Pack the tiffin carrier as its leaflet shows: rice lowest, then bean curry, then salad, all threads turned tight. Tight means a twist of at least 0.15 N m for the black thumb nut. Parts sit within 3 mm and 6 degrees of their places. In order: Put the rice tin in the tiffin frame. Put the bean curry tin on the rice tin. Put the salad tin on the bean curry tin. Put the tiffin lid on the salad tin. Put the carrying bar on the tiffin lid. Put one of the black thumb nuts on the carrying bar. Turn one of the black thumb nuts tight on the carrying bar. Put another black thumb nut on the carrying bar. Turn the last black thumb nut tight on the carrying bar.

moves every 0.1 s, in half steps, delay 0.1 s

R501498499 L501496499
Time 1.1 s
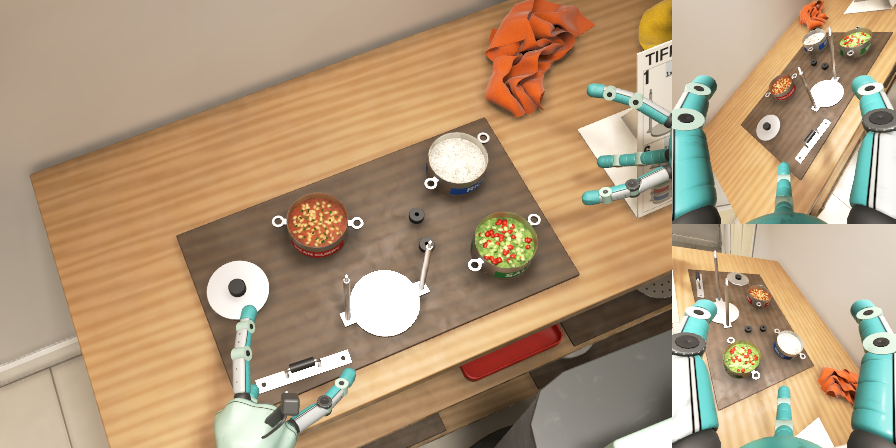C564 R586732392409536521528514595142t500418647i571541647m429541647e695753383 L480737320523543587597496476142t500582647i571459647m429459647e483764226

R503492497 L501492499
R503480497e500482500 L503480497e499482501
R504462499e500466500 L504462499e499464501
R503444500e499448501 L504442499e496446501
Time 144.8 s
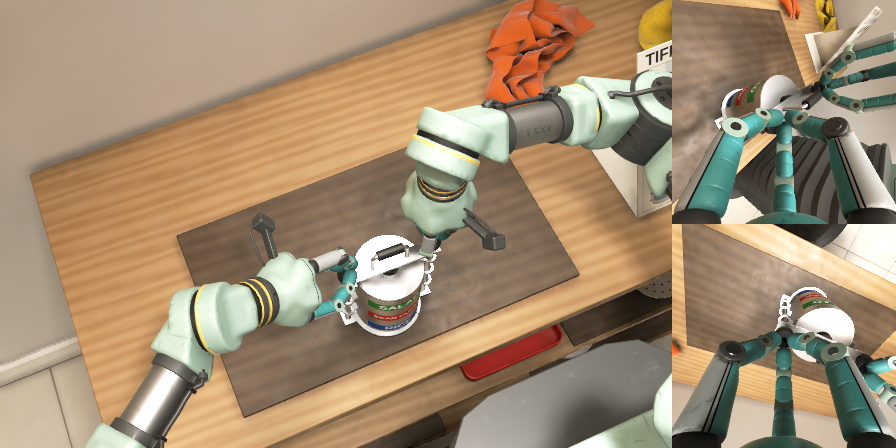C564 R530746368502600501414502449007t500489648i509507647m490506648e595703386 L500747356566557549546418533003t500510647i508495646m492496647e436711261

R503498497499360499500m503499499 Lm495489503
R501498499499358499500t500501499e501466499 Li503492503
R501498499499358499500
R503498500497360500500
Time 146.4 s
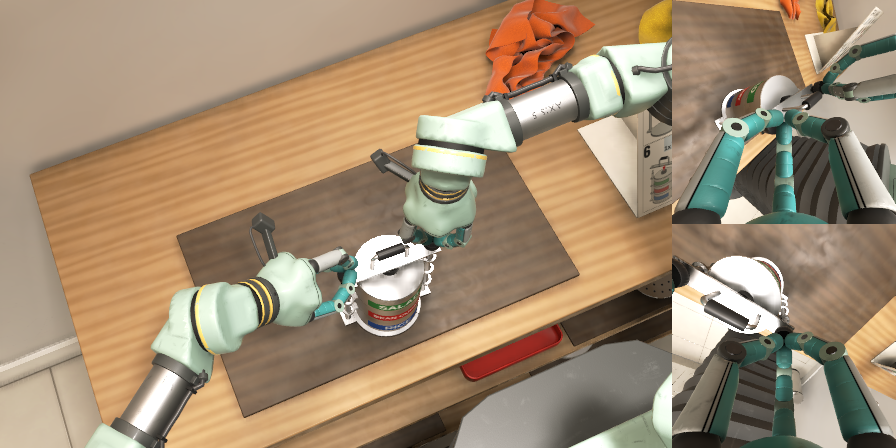C564 R530746368500600501581499559003t500490646i509505647m492505647e598681384 L500747356566557549546418533003t500510647i508495646m492495647e436711261

R503498497499358499500
R501498499499358499500
R503498500499358499500
R503498500499360499500 Li505492503
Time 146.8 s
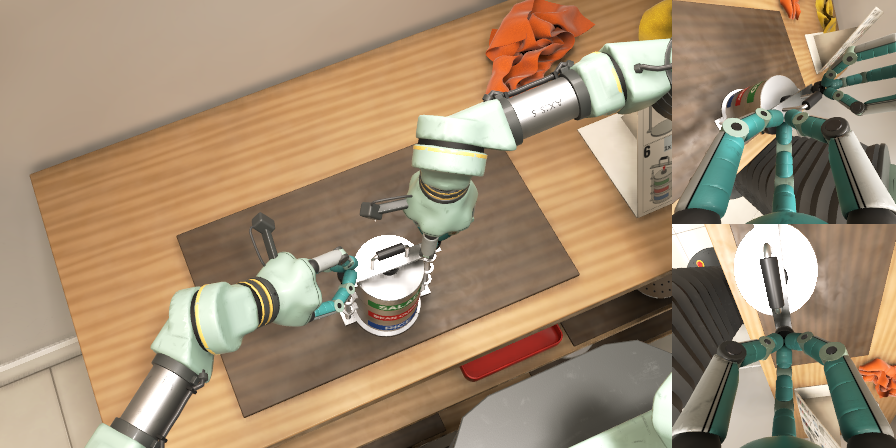C564 R530746368501600501510499600003t500490646i509505647m492505647e598678383 L500747356566557549546418533003t500510647i508495646m492495647e436711261

R503498500497360500500
R501500499497368500500
R501508499499406499500
R503516500500458500500
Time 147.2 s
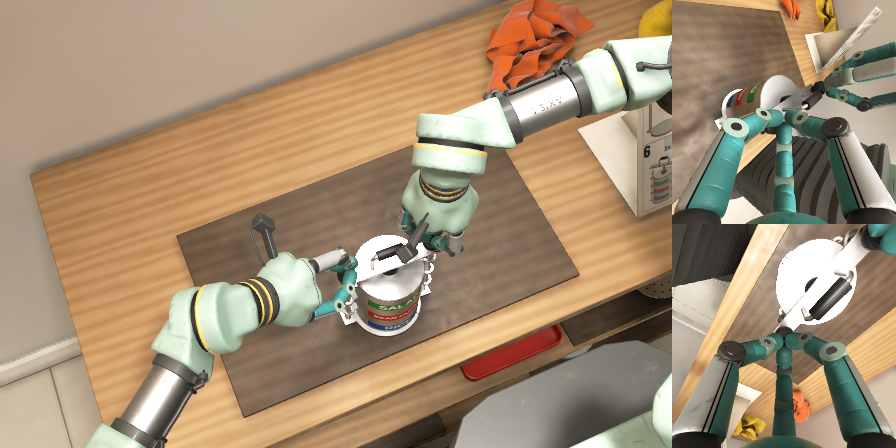C564 R530746368501600500436500577003t500490646i509505647m492505647e597676382 L500747356566557549546418533003t500510647i508495647m492495647e436711261

R503516500500530500500
R504514499500588500500e500528508
R504512499500624500500i500501500
R504512499500638500500m499500500
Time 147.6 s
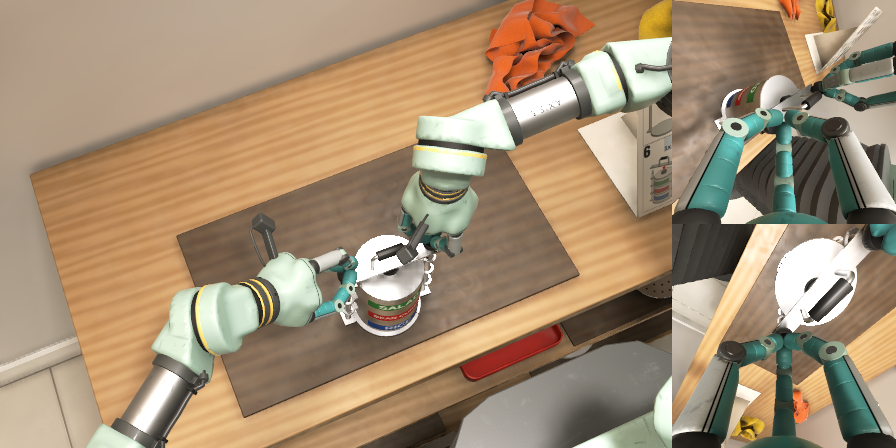C564 R530747368500600501468499595002t500491646i508504646m493505646e598678383 L500747356566557549546418533003t500510647i508495647m492495647e435711261

R504512499500642500500t500500501
R503512500501644501500
R503512500501644501500i500501501
R503512500501644501500m498499501
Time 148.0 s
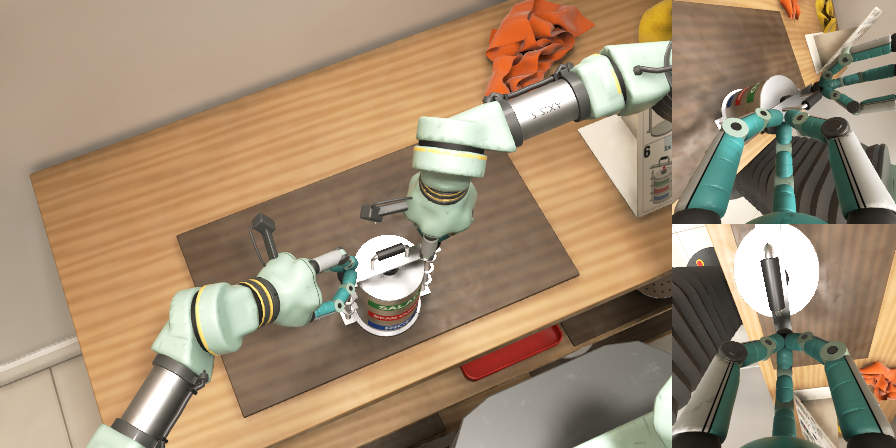C564 R530747367500600501557499582002t500492646i508505646m492505646e598680384 L500747356566557549546418533003t500510647i508495647m492495647e436712261

R503512500500644500500t500498501e497536508
R504512502500644500500e497538508
R504512499500644500500e497540508 Li505493503
R504512499500644500500i500501501 Lm494489503
